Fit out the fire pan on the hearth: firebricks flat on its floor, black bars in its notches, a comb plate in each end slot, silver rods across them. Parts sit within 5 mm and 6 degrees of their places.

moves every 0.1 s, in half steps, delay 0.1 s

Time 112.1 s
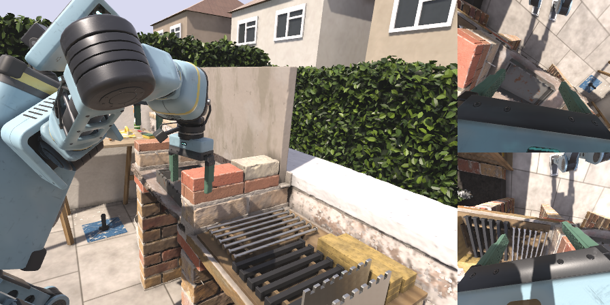C515 R478570420501600501420500560110e459498346 L427548505500600500420500560109e359507539

hold
R500494500 L500494500e504508503
R500480500e501486496 L500478500e511516504
R500462500502500498500e501476492 L498460498502500498500e514512502
R500448500e502466490 L498446498e513500496
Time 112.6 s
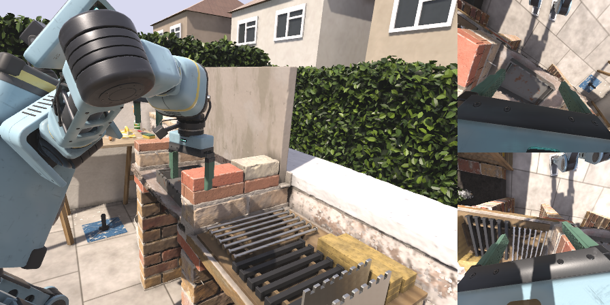C515 R478566420501600501420500560110e459496345 L427543505501600500420500560109e361509539

R500444500e505464493 L498442498e512490492
R500454500e509466495 L500456500e508486489
R500462500e511468496 L500464500e504484489
R500464500e513470496 L500464500e504488487
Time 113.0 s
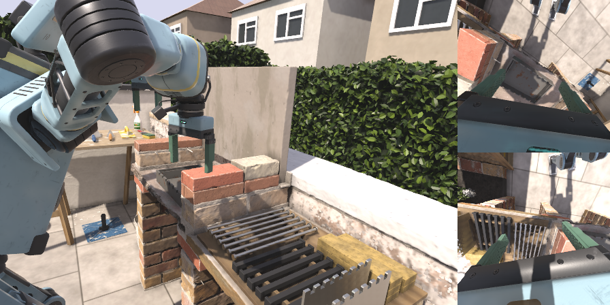C515 R478555420501600502420500560110e461488344 L427533504501600501420500560109e362505537

R500470500e518474499 L502472500e504494487
R500488500498500502500e520486501 L502494502498500502500e506510489
R502502500 L501508504e505518495
hold
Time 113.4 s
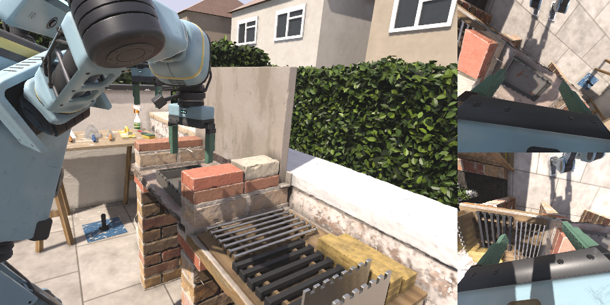C515 R478552420500600501420500560110e464485344 L427529504500600500420500560109e363505535

hold
hold
hold
B504497503
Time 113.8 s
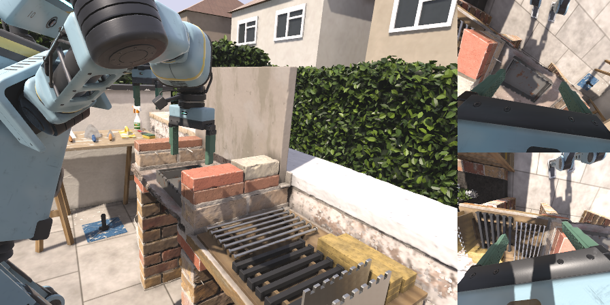C515 R478552420500600501420500560110e464485344 L427530505500600500420500560109e363507535

B514491511
B526484521
B536477529
B544472535
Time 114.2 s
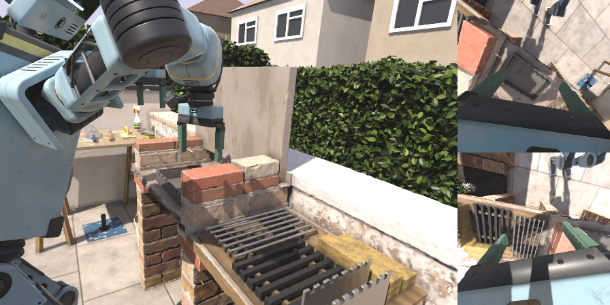C515 R489551431501600501417500556110e479485355 L433530513501600500417501556109e368507540

B548470538
B549471538
B545473536
B538477531
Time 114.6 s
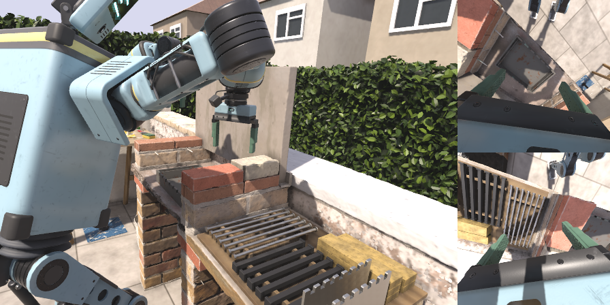C515 R511552456500600501411500546110e509485379 L446530531500600500411500546109e377507550

B528482523
L496496494500500500500 B516489513
L494496493
hold
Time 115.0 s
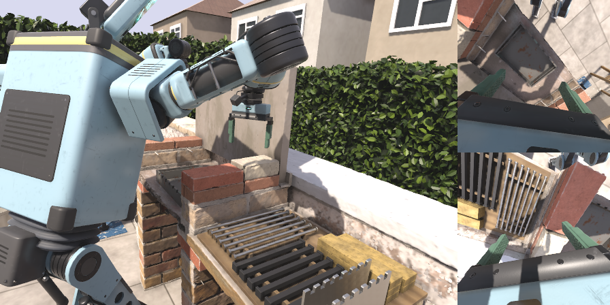C515 R519552467500600500409500542110e520485390 L451530539500600499409500542109e381507554

hold
hold
hold
hold
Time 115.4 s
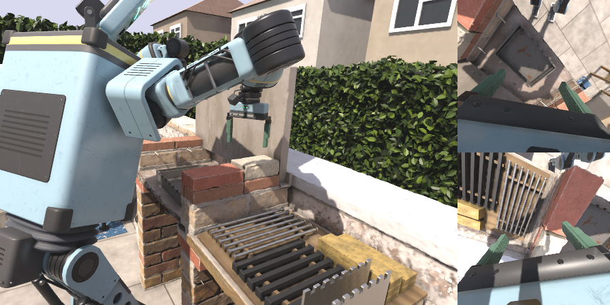C515 R518552466500600501409500542110e519485389 L449530538500600500409500542109e381507554

hold
hold
L500500500 E504502
E518507
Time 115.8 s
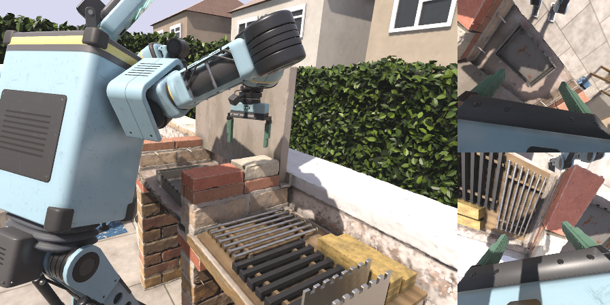C515 R517552466500600501409500542110e520485389 L449530538500600500409500542109e381507554

E533513
E536514
hold
hold
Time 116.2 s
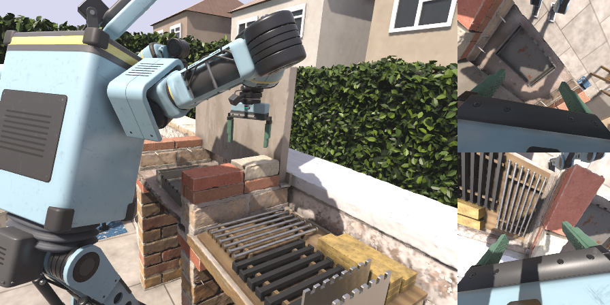C515 R518552466500600501409500542110e520485389 L449530538500600500409500542109e381507554

hold
hold
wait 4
R503500499500502500500
R506500497500506500500
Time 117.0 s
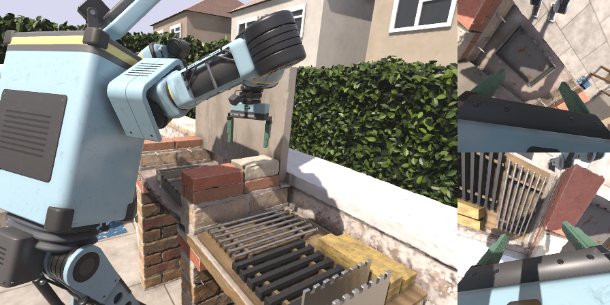C515 R518552466500600501410500543110e520485389 L449530538500600500409500542109e381507554

R512498495501512498500e498506492
R517498494502516497500e498510487
R522496490502522497500e496512486
R526496487502526497500e494512483
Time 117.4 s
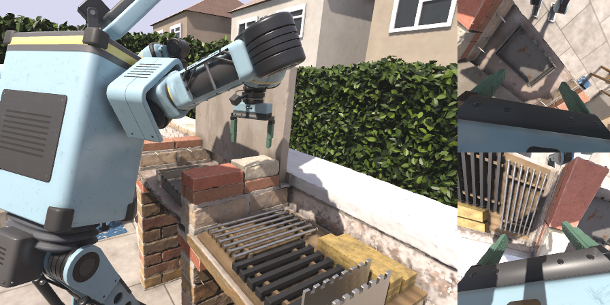C515 R521551465502600502415501553110e519486387 L449530538500600500409500542109e381507554

R531498486502532497500e495516481
R536498482504536498500e493518477
R537498480504540498500e493520477
R539498477504542498500e493522477
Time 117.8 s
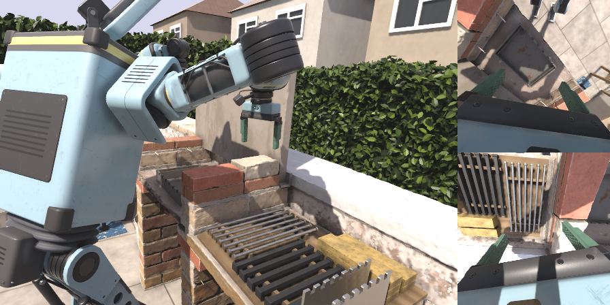C515 R528551462504600503429501571110e518489383 L449530538500600500409500542109e381507554

R540500475504546498500e494526475
R544502472504550498500e494530475
R541508469504550498500e494534478
R541510469504552500500e493538477
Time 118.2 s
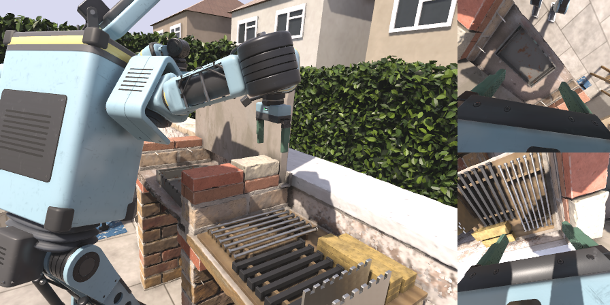C515 R538551455508600504463499593110e516496377 L449530538500600500409500542109e381507554

R539510469504554500500e495538481
R537516468503554502500e495540481
R536518470503554502500e497542485
R533522471503552502500e496544486
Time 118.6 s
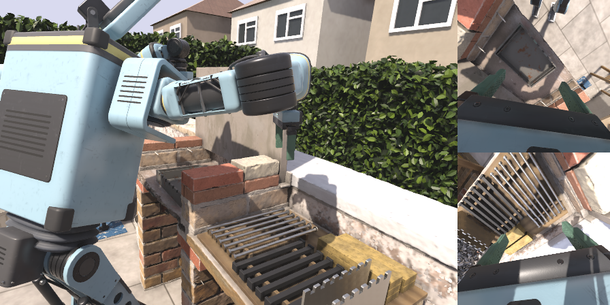C515 R546555448508600504502496600110e515505373 L449530538500600500409500542109e381507554

R530524473502552504500e499544490
R526526476502552504500e500544493
R525526477501550505500e502546497
R521528480501546505500e501542498
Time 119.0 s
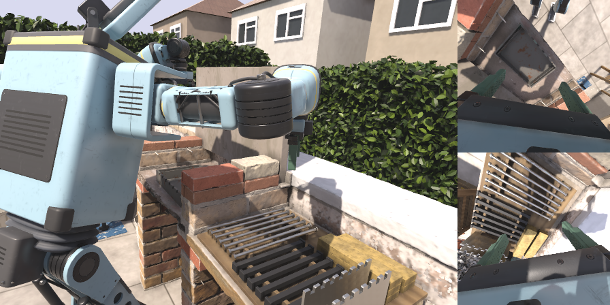C515 R552560442506600503540494591110e515515371 L449530538500600500409500542109e381507554

R518528485501544505500e502538501
R514528487500540504500e500536500
R513528489500536504500e502534504
R512526491500534504500e502532504
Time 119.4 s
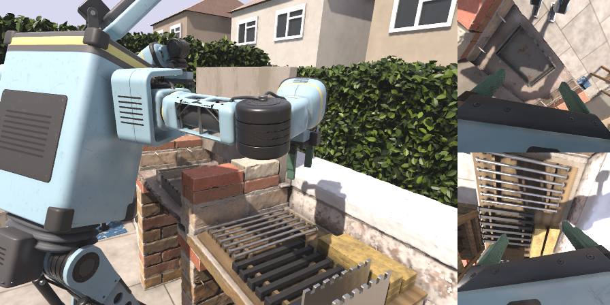C515 R555565440504600502564496577110e515521371 L449530538500600500409500542109e381507554

R510522494498530503500e505528507
R509522496498528503500e506528510
R507518500498524503500e505520507
R505514499498520503500e502516504
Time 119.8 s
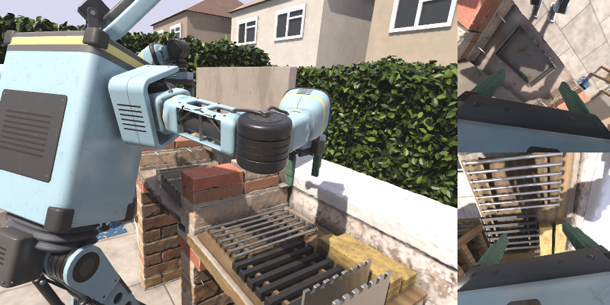C515 R557571438501600501581499559110e516528373 L449530538500600500409500542109e381507554

R503510499499514502500e502514504
R503510499499510502500e502510501
R503506499500508500500e500508504
hold
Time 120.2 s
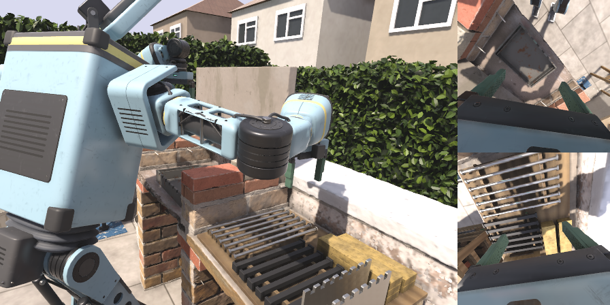C515 R558573438500600500586500552110e516531374 L449530538500600500409500542109e381507554

hold
hold
hold
R512510488500500500460
R527522474500500500460
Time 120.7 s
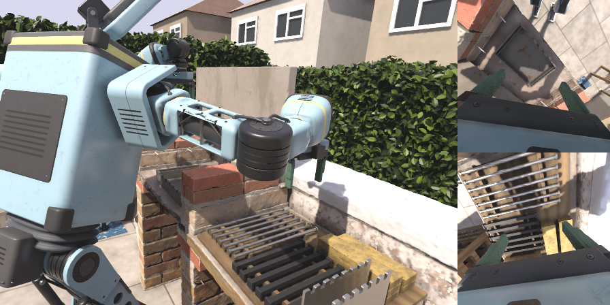C515 R558573438500600500586500551110e516531374 L449530538500600500409500542109e381507554

R545538455502500501460
R559548442
R570558432500502500500e495508497 Le500502500
R575562428e501508505
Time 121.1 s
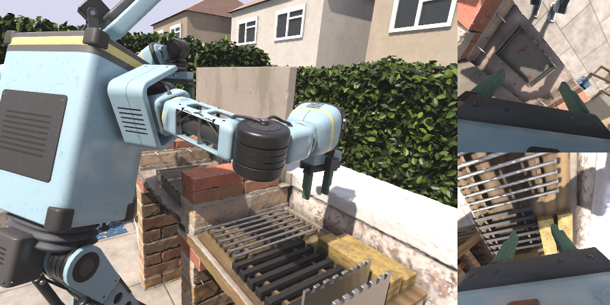C515 R567580429499600500586500551063e514531372 L449530538500600500409500542109e381507554

R575562428e505502507
R574560430e513502517
R565556436
R553546450501502498500
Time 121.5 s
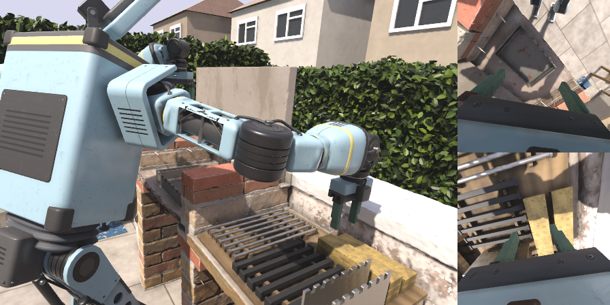C515 R584595411499600500586501551063e517532375 L449530538500600500409500542109e381507554

R533540468
R516534488
R505526499
R500516500
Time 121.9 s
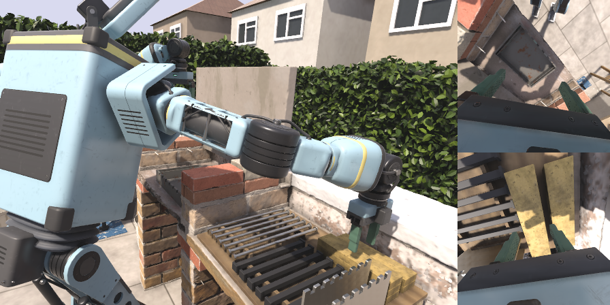C515 R590603405499600500587500550063e520532379 L449530538500600500409500542109e381507554

R500508500
hold
hold
hold
hold
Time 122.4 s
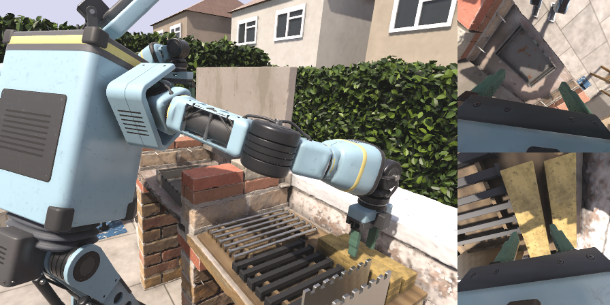C515 R591605405500600500587500550063e520532379 L449530538500600500409500542109e381507554

R498508499498498499500
R497516501497498498500
R497520501
R500518500
R500516500
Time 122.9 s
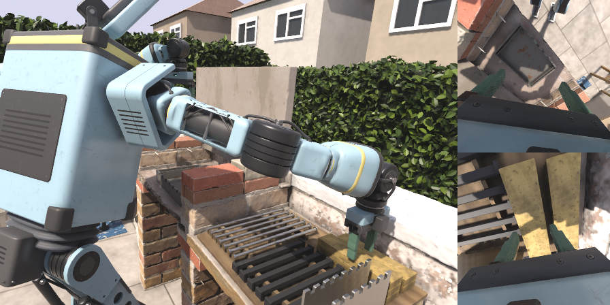C515 R590608405501600498586500551063e520532379 L449530538500600500409500542109e381507554

R500512500
R500506500
hold
hold
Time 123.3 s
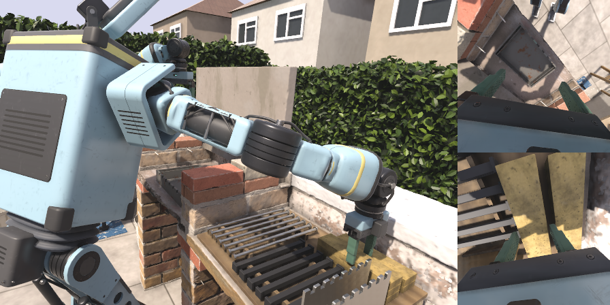C515 R590610405501600498586500551063e521532379 L449530538500600500409500542109e381507554

hold
R500500500500500500460
R500500500500500500460
R500500500500500500460
R500500500500500500490
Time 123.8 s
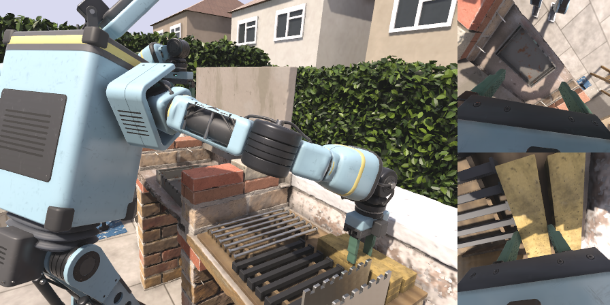C515 R590610405501600498586500551056e521532379 L449530538500600500409500542109e381507554

R500500500500500500490
R500500500500500500490
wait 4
R499476502 L493500500
R493454508500498500500 L485500503e481490509
R469436528500488500500 L469500505e465482517
R443428550500480500500 L456500509e451478520
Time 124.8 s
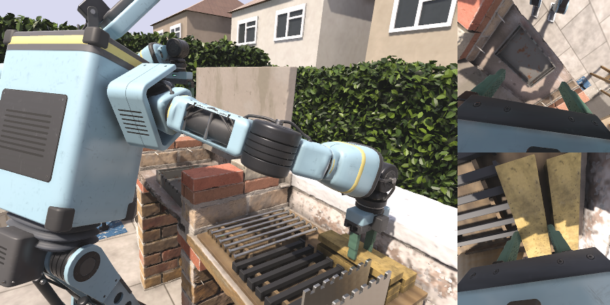C515 R589604407501600498585500552056e518532376 L447530538500600500409500542109e377505556

R426426568500472500500 L442498512e437470521
R418432577500470500500 L434498514e423464520
R413434581500468500500e488500488 L424500516e409456516
R413434581500468500500e496500495 L416500516e402450510
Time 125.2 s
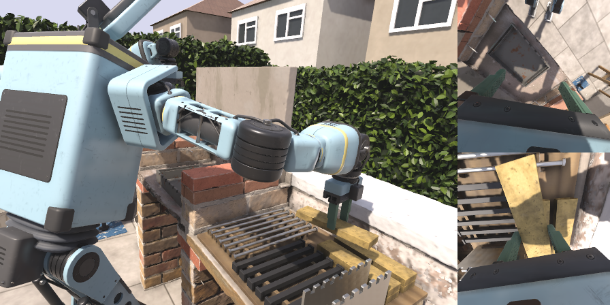C515 R575591419501600498575500566056e514531372 L437530541500600500409500542109e366500559

R413434581502468501500e506496506 L409498516e391452504
R413436581501468503500e515494514 L404500518e397474502
R414438584501468503500e524490523 L400498520e399500503
R413440586499466502500e534486534 L397500521e398514501
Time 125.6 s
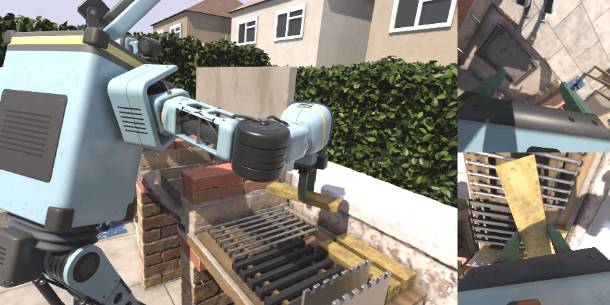C515 R557578437502600499558500582056e515531372 L418530544500600500409500542109e344491561

R414446591500466500500e542482548 L396500520e397514493
R418454596502466501500e550474562 L397500518
R420468601501468503500e555466576 L398500519
R423476608501468503500 L403498520
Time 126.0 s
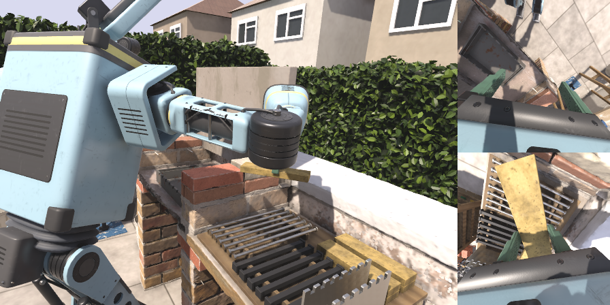C515 R537566459501600499533500594056e526525386 L392530549500600500409501542109e316495558

R427486613500466500500 L407500520
R431494615500468500500 L413502519
R431496615502468501500 L419500515
R432496613501468503500e526456631 L430500512
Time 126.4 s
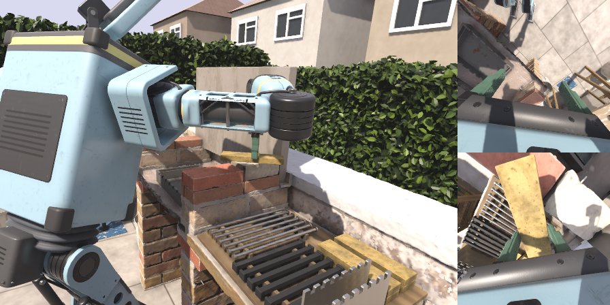C515 R522564483502600499510501600056e536515411 L373530553500600500409501542109e298501552

R432496616499468502500e515458636 L441500510
R433498614500468500500e502460635 L453500509
R428508611502464501500 L465500508
R425518604502462501500 L479498504
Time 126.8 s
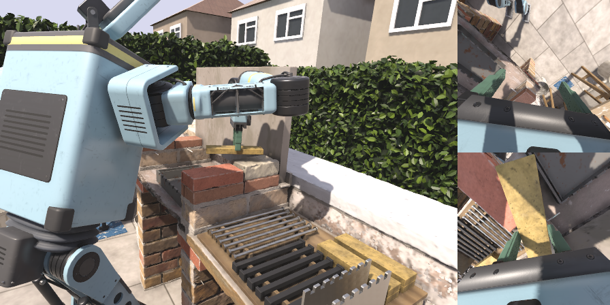C515 R508565504501600499488501599056e538509433 L362530555500600500409500542109e290503547

R421542591502464501500 L490500501
R419562575502468501500e470512607
R420582553502470501500e467522592
R429594535502470501500
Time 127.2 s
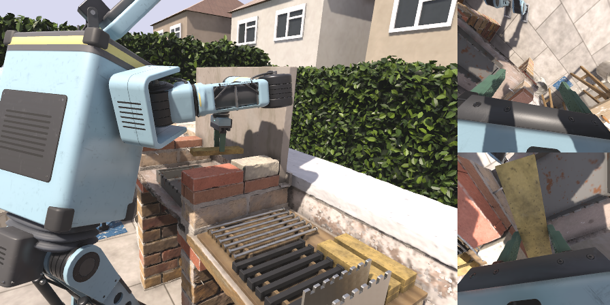C515 R489576526501600500460500592056e531510464 L359530556500600500409500542109e288504546

R448598521502478501500
R471596511500490500500
R487572506
R496550502
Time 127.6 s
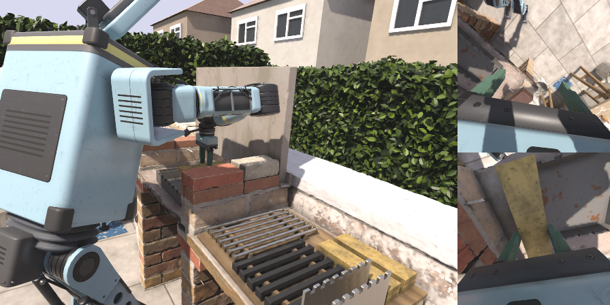C515 R479597529501600500448500586056e527520473 L359530556500600500409500542109e288504546

R500528500e497510505
R503516499e498504503
R502506501e499502502
hold
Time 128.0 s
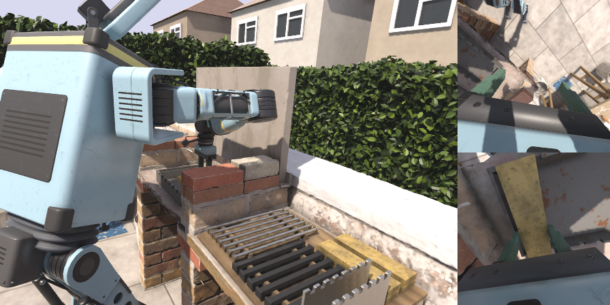C515 R479603530501600500448500586056e526522473 L359530556500600500409500542109e288504546

hold
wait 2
R497504501501500498500
R495512501503500495500
R493516500503500495500
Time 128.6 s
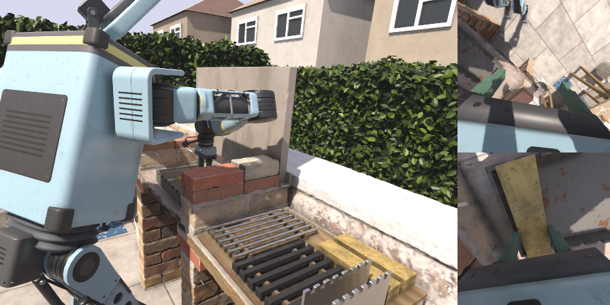C515 R479604530502600501448500586056e526523474 L359530556500600500409500542109e288504546

R495514501503500495500
R499514502
R500512500501500498500
R498512499
